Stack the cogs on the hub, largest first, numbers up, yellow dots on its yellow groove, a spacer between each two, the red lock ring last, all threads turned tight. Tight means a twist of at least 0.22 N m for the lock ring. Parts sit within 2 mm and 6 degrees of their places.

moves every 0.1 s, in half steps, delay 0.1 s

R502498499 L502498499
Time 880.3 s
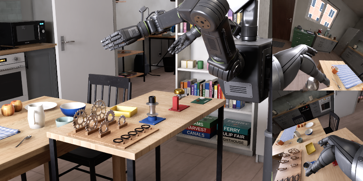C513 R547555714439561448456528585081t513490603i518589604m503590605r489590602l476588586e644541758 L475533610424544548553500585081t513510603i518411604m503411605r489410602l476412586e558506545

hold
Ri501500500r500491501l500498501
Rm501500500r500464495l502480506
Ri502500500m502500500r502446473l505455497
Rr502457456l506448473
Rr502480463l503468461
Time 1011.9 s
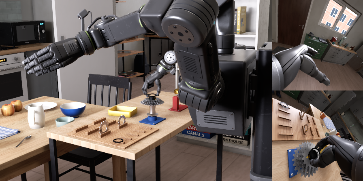C513 R516607690500599511401501490037t513514604i520564605m505565605r492536548l482535543e610558667 L436533492417545533537500593081t513510603i518411604m503411605r489410602l476412586e529506443

R502504499
hold
R500502500
R501500502
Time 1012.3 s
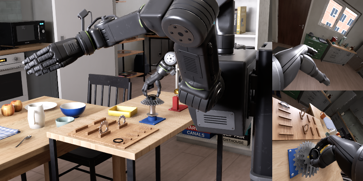C513 R516609690500599510401501490037t512514604i520564605m505564605r492536548l482535543e610558667 L436533492417545533537500593081t513510603i518411604m503411605r489410602l476412586e529506443

R501500502496500502500
R501500502491500500500
R501500502487500500500
R501502502486500498500
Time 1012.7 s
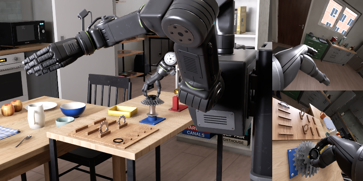C513 R516609690500600507401500490037t512514604i520564605m505564605r492536548l482535543e609558667 L436533492417544533537500593081t513510603i518411604m503411605r489410602l476412586e529506443

R502502499487500497500
R502504499490500498500
R501504497
R502504499t501508499m500495499
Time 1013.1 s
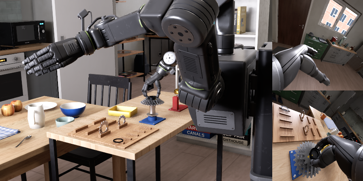C513 R516610690501600500401501490037t512514604i520564605m505564605r492536548l482535543e607558668 L436533492417545533537500593081t513510603i518411604m503411605r489410602l476412586e529506443

Rt500503500i500499500m500498500
Rt500499500i500501500m500501500
Rt500499500i500502500
Rt500498500i500502500m500502500
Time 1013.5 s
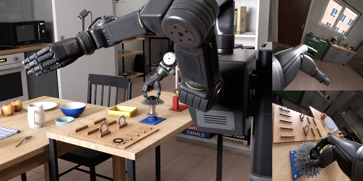C513 R516610690501600500401501490040t512513604i520565605m505565606r492536548l482535543e607558668 L436533492417544533537500593081t513510603i518411604m503411605r489410602l476412586e529506443

Rt500498500i500503500m500503500
Rt500496500i500504500m500504500
Rr500499502l500499501
Rr500499504l500498504
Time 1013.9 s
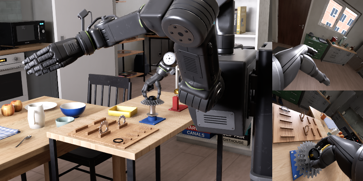C513 R516610690501600500401501490046t512510604i520569605m505569605r492536548l482535543e607558668 L436533492417545533537500593081t513510603i518411604m503411605r489410602l476412586e529506443

Rr500499503l500499503
Rr500498503l501498503
R501496497r500498503l501499503
R501492497l500499504
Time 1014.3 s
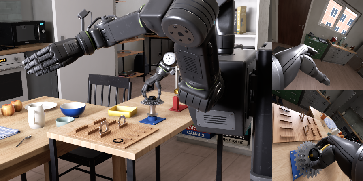C513 R516610690501600500401501490049t512508604i520570605m505570605r492534552l482533547e607558668 L436533492417545533537500593081t513510603i518411604m503411605r489410602l476412586e529506443

R501478497
R502466499r500500501l500500501
R502460499
R504462498r500501501
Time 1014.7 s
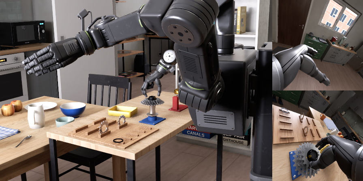C513 R516606690500600500401500490049t512508604i520570605m505570605r492533554l482532550e608557667 L436533492417545533537500593081t513510603i518411604m503411605r489410602l476412586e529506443

R503474496
R501486497r500501501
hold
hold
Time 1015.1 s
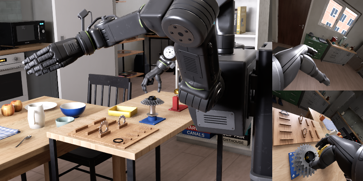C513 R516603690501600500401500490049t512508604i520570605m505570605r492534555l482532550e608557667 L436533492417544533537500593081t513510603i518411604m503411605r489410602l476412586e529506443

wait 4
R486496485492506502500t500506500i500494500m500494500
R467494470484514504500t500511500i500488500m500489500
R440490445471526508500t500512500i500488500m500488500
R420488427459536512500t500510500i500495500m500495500
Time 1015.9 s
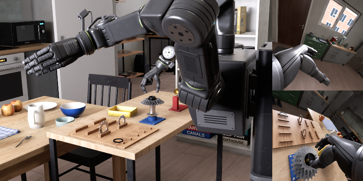C513 R513602687499600494400499494034t512515605i520562605m505562606r492534555l482532550e605556668 L436533492417544533537500593081t513510603i518411604m503411605r489410602l476412586e529506443

R406488413451540514500t500503500i500495500m500495500
R401492412448544513500t500503500
R402502409448544513500t500502499i500498499m500497499
R402514409448544513500t501509498i499496499m500495498r500500499l500501499e440488506
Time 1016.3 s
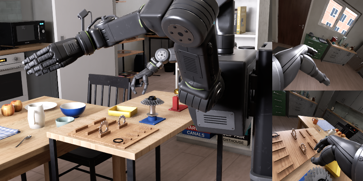C513 R496601673488594468402494520022t513522605i520556605m505556606r492534555l482532550e596555670 L436533492417545533537500593081t513510603i518411604m503411605r489410602l476412586e529506443

R403526408447542516500t500501500i500499500m500499500r499500500l500501500e428492505
R405532412449542515500t500505499i499497500m500497499r500500499e422486502
R413540419455538514500t501509498i499495499m500495499r500500498l500500498e421500500
R426548426463532510500t500498501i500501501m500501501r500500501l500500501e422512497
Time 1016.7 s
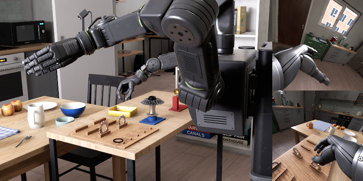C513 R479605657470579447411496545014t513527604i519553605m505553604r492534555l482533549e584553671 L436533492417545533537500593081t513510603i518411604m503411605r489410602l476412586e529506443

R447560442475522508500i501503501m500503501e433528496
R466568457485512506500l500500501
R482564473
R491550482
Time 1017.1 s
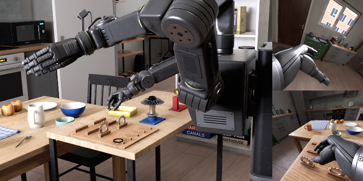C513 R469615647460570441417500556017t513525605i520555606m505555605r492534556l482533550e575559670 L436533492417545533537500593081t513510603i518411604m503411605r489410602l476412586e529506442

R495528491
Rl501500500
R502502499
hold
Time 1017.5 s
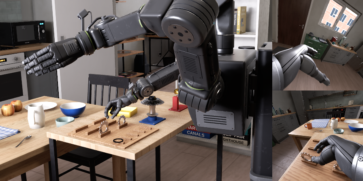C513 R468620646460569440417500556018t513524605i520555606m505555605r492534556l482533550e573562670 L436533492417545533537500593081t513510603i518411604m503411605r489410602l476412586e529506442

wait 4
R503500501
hold
hold
R502498499
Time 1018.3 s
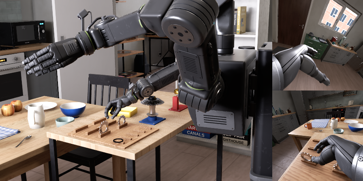C513 R468620646460570441417500556018t513524605i520555606m505555605r492534556l482533550e574562670 L436533492417545533537500593081t513510603i518411604m503411605r489410602l476412586e529506442

hold
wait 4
R498506492
R493512486
R490520480502500499500
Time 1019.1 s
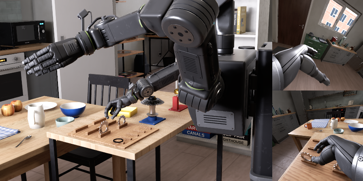C513 R468621645460569441417500556018t513524605i520555606m505555605r492534556l482533550e573562670 L436533492417544533537500593081t513510603i518411604m503411605r489410602l476412586e529506442

R488522477
R490520480
R492516484
hold
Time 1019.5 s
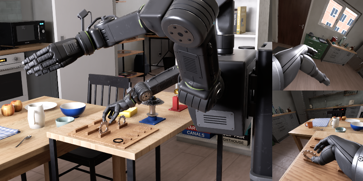C513 R465625642460570441417500556018t513524605i520555606m505555605r492534556l482533550e571567669 L436533492417545533537500593081t513510603i518411604m503411605r489410602l476412586e529506442

hold
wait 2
Rt500504500i500496500m500498500
Rt500506500i500494500m500496500
Rt500506500i500494500m500496500
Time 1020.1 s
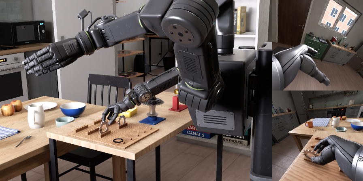C513 R465625641460570441417500556015t513526605i520553606m505554605r492534556l482533550e570568669 L436533492417544533537500593081t513510603i518411604m503411605r489410602l476412586e529506442

Rt500506500i500494500m500495500
Rt500505500i500494500m500495500
Rt500505500i500494500m500495500
Rt500505499i500495499m500495500
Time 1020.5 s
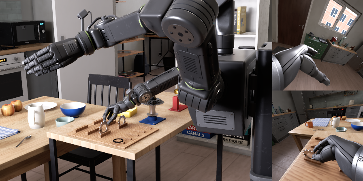C513 R465625641460570441417500556003t513532605i520547606m505549605r492534556l482533550e570568669 L436533492417545533537500593081t513510603i518411604m503411605r489410602l476412586e529506442

Rt500501499i499497499m500495500
Rt500507498i498495498m500498499
Rt502520492i497490496m500494496r500500498l500500499
Rt504531484i496485493m499489492l500500498
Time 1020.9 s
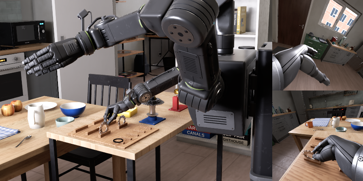C513 R465625641460570441417500556000t513533605i520544606m505545605r492534556l482533550e570568669 L436533492417545533537500593081t513510603i518411604m503411605r489410602l476412586e529506442

Rt505532482i495483492m499487492r500500497
Rt504531482l501500498
R502492499i495482491r500500498l501500498
R502482499r500500498
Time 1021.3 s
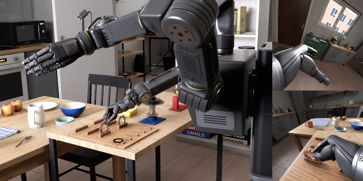C513 R465625641460570441417500556000t512535604i521544606m504544604r492534553l482533547e570568669 L436533492417545533537500593081t513510603i518411604m503411605r489410602l476412586e529506442

R505460502498500501500i494483492r500500498l500500498
R509438504496504500500
R515410508493508499500r500500498l500500498
R520396512487514497500e534448509
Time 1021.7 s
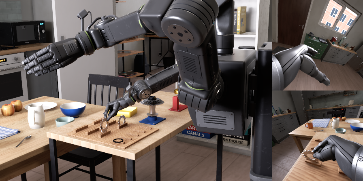C513 R465620642459569441418500557000t512535604i521543606m504544604r492534551l482533545e572565669 L436533492417545533537500593081t513510603i518411604m503411605r489410602l476412586e529506442

R529402521479520495500
R541422531472528494500t505531482m500487492r500501498l500501499
R552448541464536491500
R560466548459544490500
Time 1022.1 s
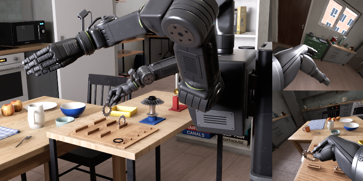C513 R469604645454564439425509565000t512535604i521542606m504545605r492534549l482534544e580558670 L436533492417544533537500593081t513510603i518411604m503411605r489410602l476412586e529506442

R566478549456548489500
R567480551456548489500
R567480551454548490500
R567480551454548490500
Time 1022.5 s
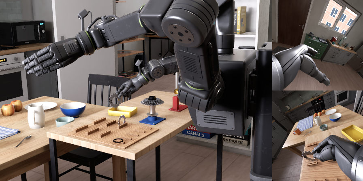C513 R481598655439550439449534579000t512535604i521542606m506545605r492534548l482534543e596558670 L436533492417544533537500593081t513510603i518411604m503411605r489410602l476412586e529506442

R566480549454548490500
R566482549456548489500
R566484549455548487500t506531483r500501499l500501499
R566488549455550487500
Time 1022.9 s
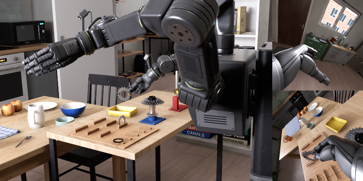C513 R492594664424539447476558577000t512535604i521542606m506545605r492534548l482534543e607558668 L436533492417544533537500593081t513510603i518411604m503411605r489410602l476412586e529506443

R565496548454550490500
R565506548454548490500
R565514548454548490500
R563518549456548489500
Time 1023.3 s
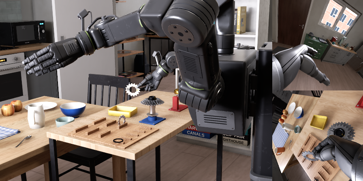C513 R501594672414532460498577564000t512535604i521542606m506545605r492535547l482535543e614559665 L436533492417544533537500593081t513510603i518411604m503411605r489410602l476412586e529506443

R563518549456548489500
R563518549456548489500e531508482
R565516548455550487500e532508484
R563516544456548489500t507531482i493483491m498486491r499501500e526512485
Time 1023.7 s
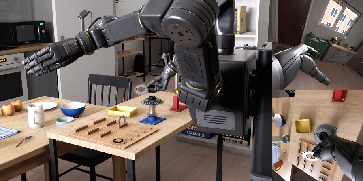C513 R514597682406529480521591535000t513535604i521542606m506545605r492535547l482535543e622560661 L436533492417545533537500593081t513510603i518411604m503411605r489410602l476412586e529506443

R557520541461544489500
R546526533467536492500
R529528521479522495500
R514526511489512497500
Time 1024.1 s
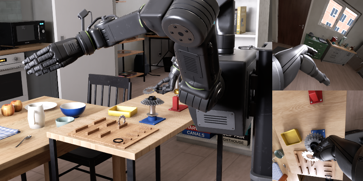C513 R523601690405532497532595506000t513535604i521542606m506545605r491536547l482535542e625561660 L436533492417544533537500593081t513510603i518411604m503411605r489410602l476412586e529506443

R505516502
hold
hold
hold
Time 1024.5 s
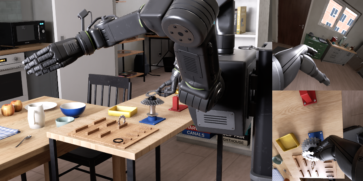C513 R524604691406533499533594503000t513535604i521542606m506545605r491536547l482535542e625561660 L436533492417545533537500593081t513510603i518411604m503411605r489410602l476412586e529506443

hold
hold
R499498498
hold
hold
R501498497
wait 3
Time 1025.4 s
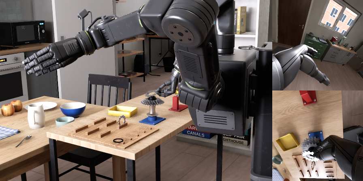C513 R523604691406533499533594503000t513535604i521542606m506545605r491536547l482535542e625561660 L436533492417545533537500593081t513510603i518411604m503411605r489410602l476412586e529506443

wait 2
R501502497492502502500
R503506496486506503500
R503510496479508504500
R504510498479508502500
R504510498485506501500
